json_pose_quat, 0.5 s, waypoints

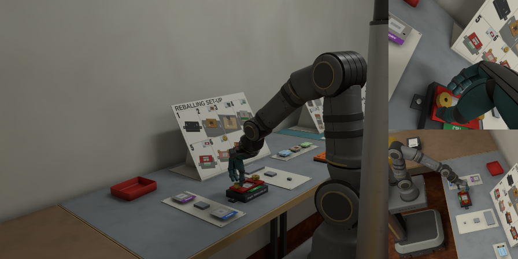R 450 -110 64, 0 0 -100, 92 -39 0, 32, tips 12 16 105, 18 61 105, 3 61 105. Base. Camera -260 732 487, 71 -67 -23, -69 -72 -5
{"arm": {"position": [0.450, -0.110, 0.064], "rotation": [0.002, -0.834, -0.552, 0.000], "gripper": 0.032, "thumb": [0.012, 0.016, 0.105], "index": [0.018, 0.061, 0.105], "middle": [0.003, 0.061, 0.105]}, "base": [0.000, 0.000, 0.000]}

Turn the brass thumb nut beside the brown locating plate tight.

{"arm": {"position": [0.449, -0.111, 0.056], "rotation": [0.000, -0.609, -0.794, 0.002], "gripper": 0.033, "thumb": [0.013, 0.016, 0.105]}}
